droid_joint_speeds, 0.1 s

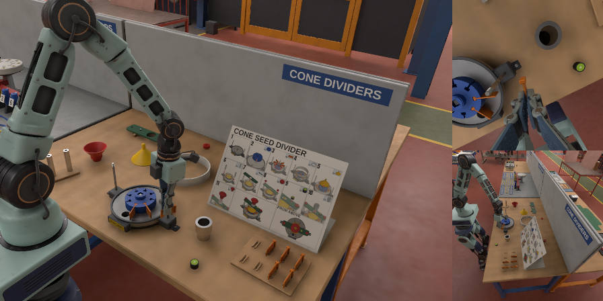R joints -1 25 -23 127 16 35 -20, 364 -114 975, -7 3 -100, -24 -97 -1, 2. Torso joints 449. Base. Camera -275 -724 1714, 72 46 -52, 56 -83 5

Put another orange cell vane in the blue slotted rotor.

[-0.61, -0.19, 0.04, 0.26, -0.02, -0.06, 0.80, 1.00, 0.000, 0.000, 0.000, 0.00]
